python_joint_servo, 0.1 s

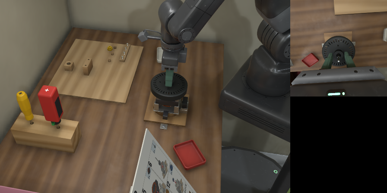R joints -51 28 117 0 34 24, 313 212 942, 0 0 -100, 46 -89 0, 38. Torso joints 508. Camera -86 896 1633, 42 -58 -70, -81 -59 1
arm.servo_j([-0.895, 0.492, 2.048, 0.000, 0.601, 0.415])
arm.gripper.move(0.038)
torso.move(0.508)

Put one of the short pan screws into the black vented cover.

arm.servo_j([-0.880, 0.386, 2.005, 0.000, 0.750, 0.401])
